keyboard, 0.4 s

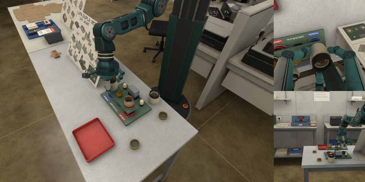R -112 489 515, 1 97 25, 3 -25 97, 50, tips 0 -34 152, 29 17 152, -27 16 151. Base. Camera 588, 1 73 69, 100 -1 0

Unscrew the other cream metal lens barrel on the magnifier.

> d1 w1 q6 x15
